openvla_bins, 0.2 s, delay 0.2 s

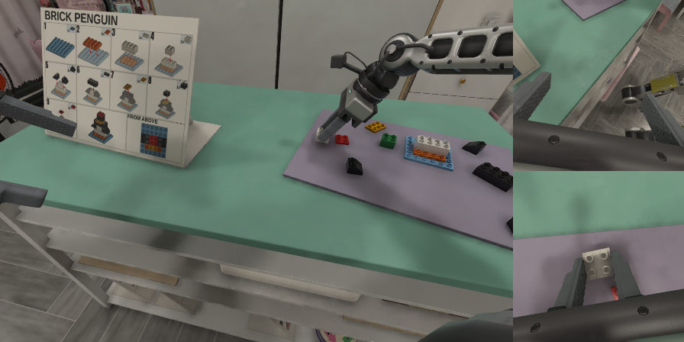R 165 -94 575, -47 54 70, 32 -63 71, 30. L -241 -17 278, 75 30 59, 25 70 -67, 110. Base. Camera 354, 0 -75 -67

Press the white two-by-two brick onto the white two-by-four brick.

162 125 117 128 131 131 1 128 128 128 128 128 128 255 128 128 128
